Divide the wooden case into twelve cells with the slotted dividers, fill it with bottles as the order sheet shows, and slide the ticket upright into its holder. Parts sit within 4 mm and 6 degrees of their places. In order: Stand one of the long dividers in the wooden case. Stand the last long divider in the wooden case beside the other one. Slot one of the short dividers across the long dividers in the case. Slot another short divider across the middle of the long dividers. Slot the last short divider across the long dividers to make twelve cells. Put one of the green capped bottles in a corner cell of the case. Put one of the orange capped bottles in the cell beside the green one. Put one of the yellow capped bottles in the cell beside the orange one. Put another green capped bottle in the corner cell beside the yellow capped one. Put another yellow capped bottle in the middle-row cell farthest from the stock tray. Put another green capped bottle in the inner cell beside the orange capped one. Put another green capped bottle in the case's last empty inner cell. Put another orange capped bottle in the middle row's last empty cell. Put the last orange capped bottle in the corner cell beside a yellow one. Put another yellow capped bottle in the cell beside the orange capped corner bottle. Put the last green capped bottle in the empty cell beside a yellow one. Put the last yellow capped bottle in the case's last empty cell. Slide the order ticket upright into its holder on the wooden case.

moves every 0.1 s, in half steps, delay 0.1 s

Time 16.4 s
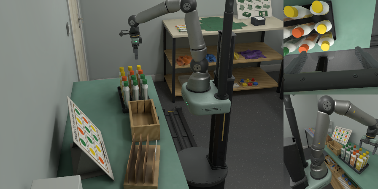C528 R486694747500600500490500599110e568608721

hold
B500503500
B500512500
B500525500
B500537501
B500547501
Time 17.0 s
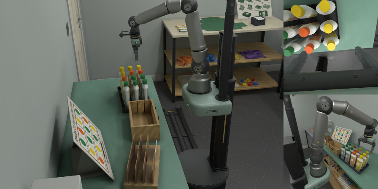C528 R487694739500600500490500599110e569608716

B499554501
B499560500
B500563500
B500564501
B500562501
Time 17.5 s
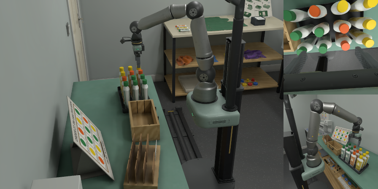C528 R490694707500600500490500599110e572608686

B500558501
B500551501
B500543500
B500533500
B500522500
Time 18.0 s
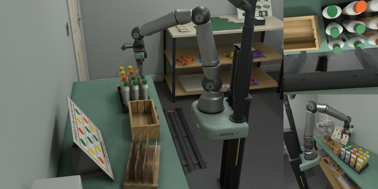C528 R493694679500600500489500599110e576608656

B500510500
hold
hold
hold
hold
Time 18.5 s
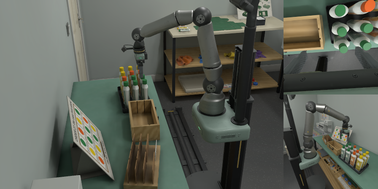C528 R494694675500600500489500599110e576608650

R497506478500494500460
R495512454500486500460
R491520426500476500460
R489526404500470500460
R488528396500468500469
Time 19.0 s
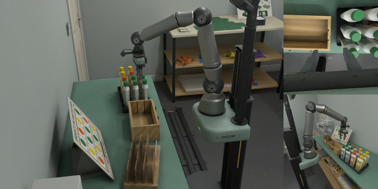C528 R492698663500600500476500597041e576608648

R488528393500466500500
R488526393500466500500
R488526393500468500500
R489528394500468500500
R487528395497466500500
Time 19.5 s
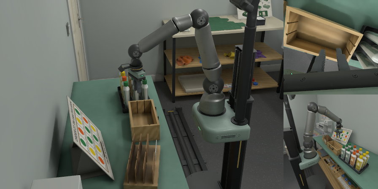C528 R489705633500600501447499585024e572609645

R487528395497466500500
R487528395500468500500
R488528393500468500500
R489526394499466502500
R489528394499466502500
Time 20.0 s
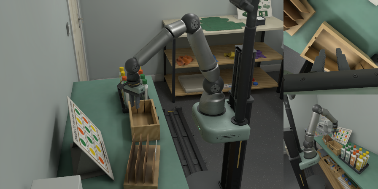C528 R486713604500600500423500564024e560613639

R488528396500468500500
R487528395500468500500
R488528393499466502500
R489528394499466502500
R488528396500468500500
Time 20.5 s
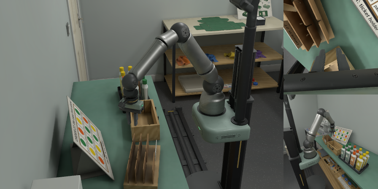C528 R483721575500600501407500536024e546621629

R488528396498468499500
R489526399497468500500
R490520420499474502500
R493516442500482500500
R496508469
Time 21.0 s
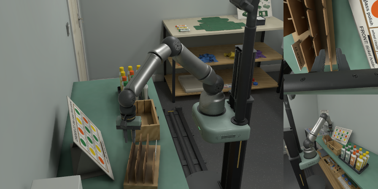C528 R480727550500600500400500510024e534633615

R499502492499498502500
hold
hold
hold
hold
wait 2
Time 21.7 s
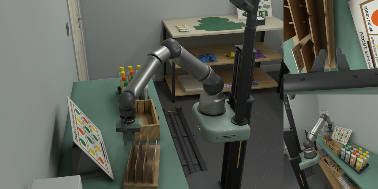C528 R480728547500600500400500507024e533636613

hold
R503506490500502500500
R506516479501504498500
R506534479
R503544490500502500500
R502540497
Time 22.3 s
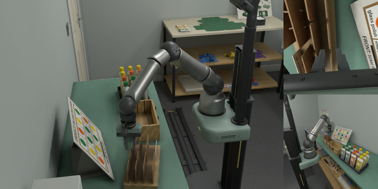C528 R481733544501600500400501509024e532638610

R501532498
hold
R500504500
R500500500500500500476
hold
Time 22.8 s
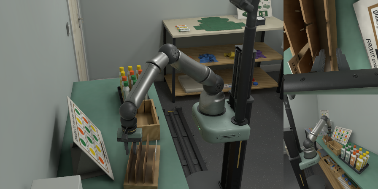C528 R481738544500600500400500510024e530641609

hold
hold
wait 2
R500478500
R500450500
R500420500e515476516
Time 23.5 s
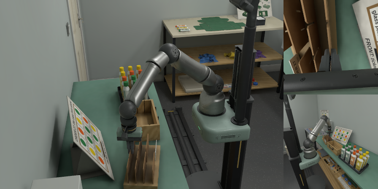C528 R481735543501600500400501510002e530640609

R502402501
R501394506
R502398517500498500500
R507426550500494500500
R511458586500494500500
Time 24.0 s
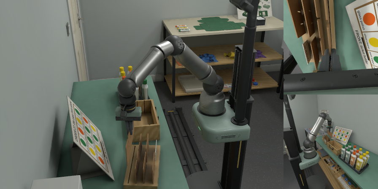C528 R482709546500600500400500508002e537632614

R513484605500494500500
R515498606501492498500
R517504608501492498500
R515506609500492500500
R515506609500492500500
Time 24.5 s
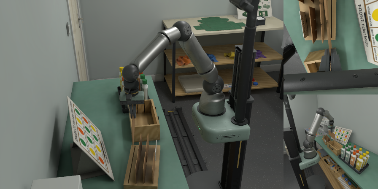C528 R485706575500600500400500501002e548619631

R514506608501494498500
R514504608501494498500
R515504609502492501500
R515504609502492501500
R515506604500494500500
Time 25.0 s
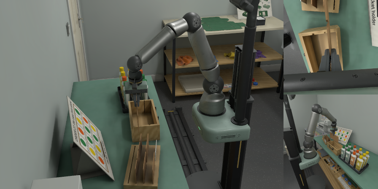C528 R489708605499600500400499494002e562612642

R510504583501494498500
R508502559
R504502531500498500500
hold
hold
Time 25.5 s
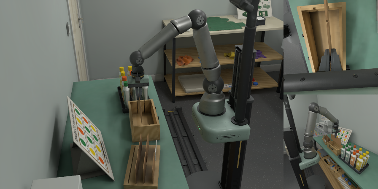C528 R491709622500600500400500490002e569609645

hold
R497506518498500499500
R495512534494500498500
R495516539493500500500
R496518535493502500500
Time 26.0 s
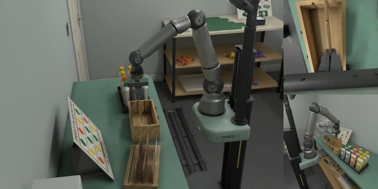C528 R491710627501600497400500490002e568610646

R497518520
R498516506
R500512500
R500512500
R500510503
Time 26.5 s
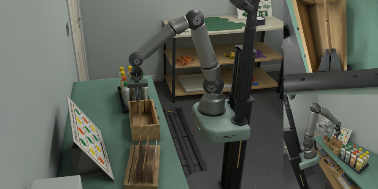C528 R490715630501600495400500491002e567610648

R500508503
R499508502504500501500
R498510499507500500500
R498512499
R501514498504500501500
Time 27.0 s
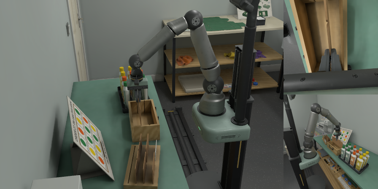C528 R490717630501600497400500491002e565611648

R501522498504500501500
R500532497504500501500
R500546497
R501558498
R500558500
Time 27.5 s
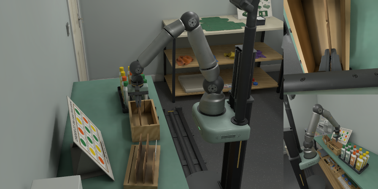C528 R490727629500600500400500491002e560612648

R500550500
R500536500
R500524500
R500514500
R500506500
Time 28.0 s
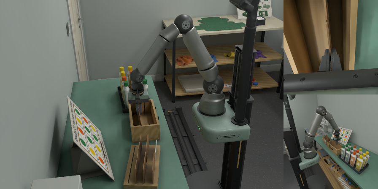C528 R490737629500600500400500491002e553616649

R500502500
hold
hold
R500502500500500500522
hold
hold
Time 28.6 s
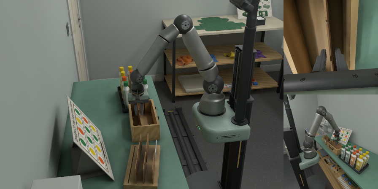C528 R490738630500600500400500491024e552616649

hold
hold
hold
R500470500
R500444493
R502446461500502500500
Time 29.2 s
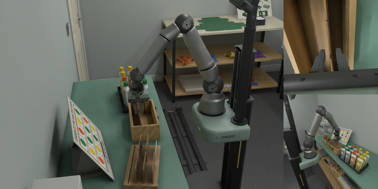C528 R490733629500600500400500491024e554615649

R498464426501504498500
R498482403501506498500
R500494397500508500500
R500502397500508500500
R500502397498506499500
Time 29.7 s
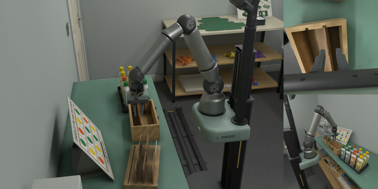C528 R490727607500600501400500496024e555615642

R498502396497506500500e467518468
R498502396499506502500e466520465
R499502394500506500500
R499502394500508500500
R500502397500508500500
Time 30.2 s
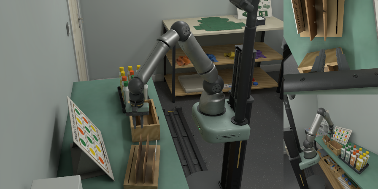C528 R490727578501600501400501502024e547620632

R500502397499506502500
R500502397499506502500
R499502402500506500500
R499502422498504499500
R499502444497504500500
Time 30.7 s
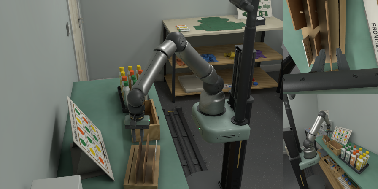C528 R490728551501600501400501508024e540628616

R500500473499502502500
hold
hold
hold
R497510490
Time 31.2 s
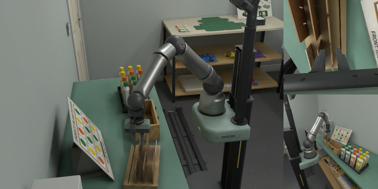C528 R490728546500600500400500510024e538631612

R496520482
R496534485
R499542492500502500500
R500540497
R501530498
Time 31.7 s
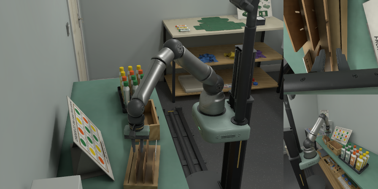C528 R490736542500600500401500510024e536635609

R500516500
hold
hold
R502498501500500500476
hold
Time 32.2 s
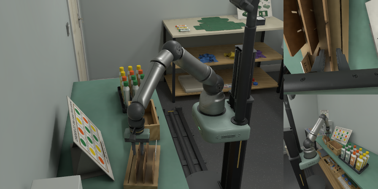C528 R490739542500600500401500510024e534636608

R500500500
hold
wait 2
R500478500
R500450500
R500418500
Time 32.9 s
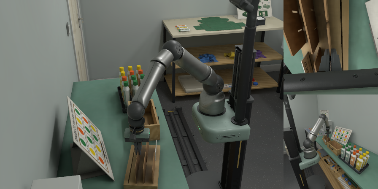C528 R490737543500600500401500510002e535636608

R500398500
R500390507500498500500
R503398520
R509428554500496500500
R514462588500492500500
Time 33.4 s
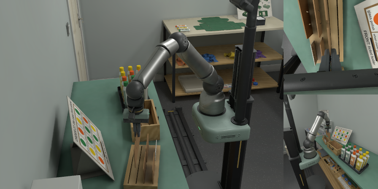C528 R490711545500600500400500510002e543627614

R517486608501492498500
R517500610501492498500
R518506609501492498500
R518506609500492500500
R517504610500492500500
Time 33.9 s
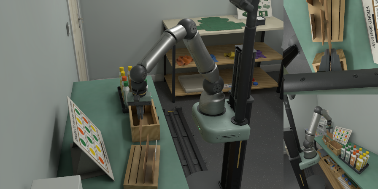C528 R494706572500600500400500502002e556615630

R517504610501492498500
R517506610501494498500
R517506610500494500500
R517504610502492501500
R516504605503492500500
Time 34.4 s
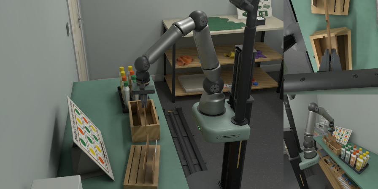C528 R499708603500600499400500495002e571609640

R513504585501494498500
R510502560500496500500
R506502532
hold
hold
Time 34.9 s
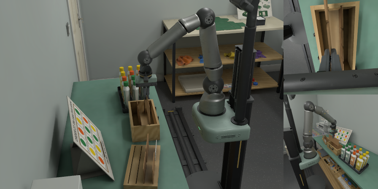C528 R502709623500600500400500490002e579607642

R498500499
hold
R500500500
R500502510498500499500
R498508526496500499500
R496514535493500500500
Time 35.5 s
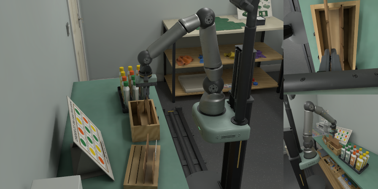C528 R502709623500600499400500490002e579607642

R495516536493500500500
R498516526
R500516513
R500514503500500500500
R499514502
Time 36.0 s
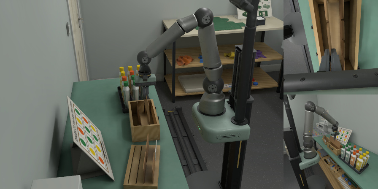C528 R501713631501600495400500490002e577607644

R499512502
R500508503
R500508503502500501500
R500508500504500501500
R500510497504500501500
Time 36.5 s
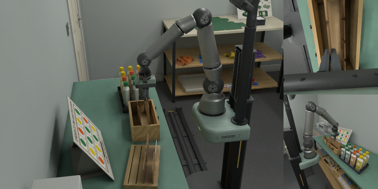C528 R501716631501600495400500490002e575608645

R500512497504500501500
R500518497504500501500
R501526496504500501500
R500540497503500500500
R500552497
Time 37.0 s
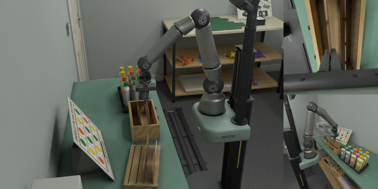C528 R501721631500600500400500490002e572608644

R500558500
R500554500
R500544500
R500530500
R500518500
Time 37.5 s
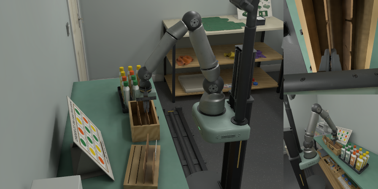C528 R501735630500600500400500490002e562612646

R500510500
R500504500
hold
hold
R500500500500500500522
hold
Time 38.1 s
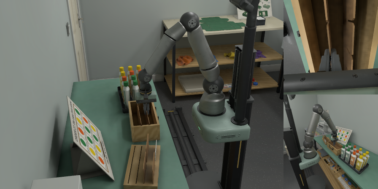C528 R501738630500600500400500490002e560612646

hold
hold
hold
hold
hold
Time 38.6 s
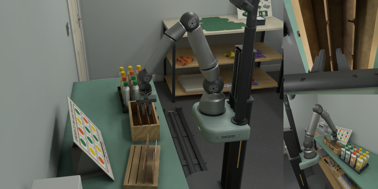C528 R501738630500600500400500490024e560612646

R500474500
R499448494
R500448463500504500500
R499464429500506500500
R497482410500508500500
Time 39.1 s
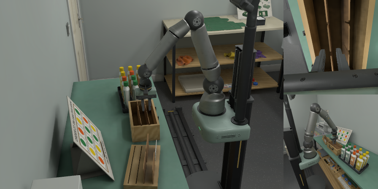C528 R501729627500600500400500492024e566610644

R499494404500508500500
R499502402500508500500
R499502402500508500500
R499502404500508500500
R499504402500508500500
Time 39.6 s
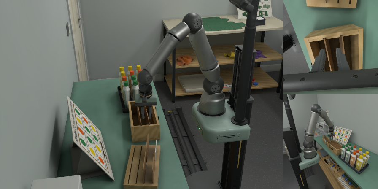C528 R501727601500600501400500499024e561612637

R499502402499508502500
R499502402497508500500
R499502404498508499500
R499504409500506500500
R500502427499506502500
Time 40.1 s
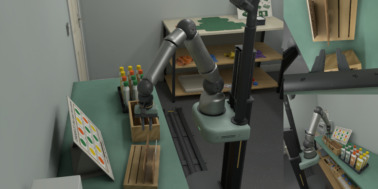C528 R501728574500600500400500507024e553617627

R500500450
R499500474500502500500
hold
hold
hold
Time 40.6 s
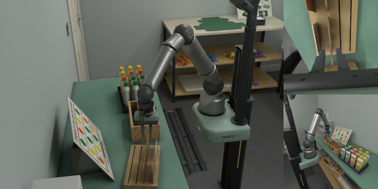C528 R501728562500600500401500510024e549620620

R500520490
R499540482
R496550485498500499500
R498544496
R500526500
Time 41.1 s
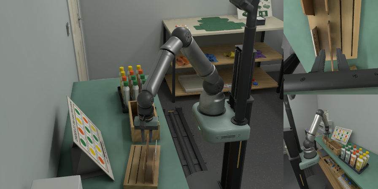C528 R500735560500600500401500510024e546624617

R501510498
hold
R500500500500498500476
hold
hold
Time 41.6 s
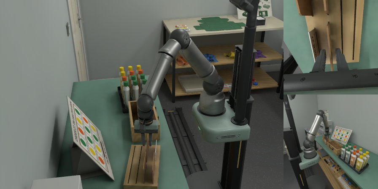C528 R500739560500600500400501510006e544625616

hold
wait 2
R500478500
R500452500
R502426501
R499406502500502500500
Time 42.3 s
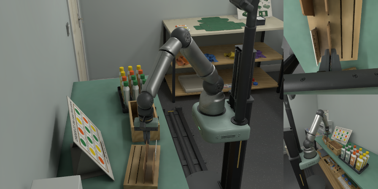C528 R500734560500600500400500509002e546623618

R498396503500504500500
R500402507500508500500
R499426532500520500500
R497452558501532498500
R493476575501536498500
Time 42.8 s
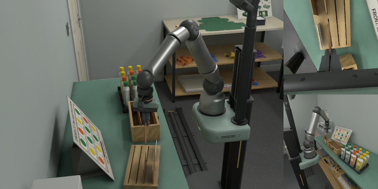C528 R500709563500600499402500518002e557615625

R494492581500536500500
R496500582500536500500
R495504584500536500500
R493504582501536498500
R493504582503536500500
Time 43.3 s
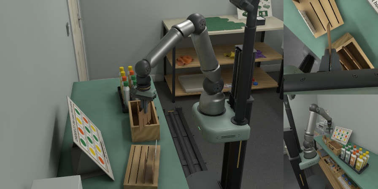C528 R499706585500600499413500550002e566611633

R496504582502536501500
R496504582500538500500
R495502584500538500500
R493504582500536500500
R496504582500536500500
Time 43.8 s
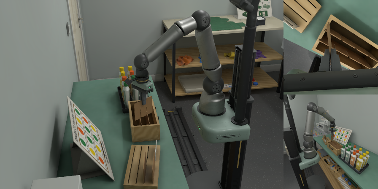C528 R497707607500600499436500577002e573608638

R493504582501536498500
R493504582501536498500
R495504584502536501500
R496504582502536501500
R495504579500536500500
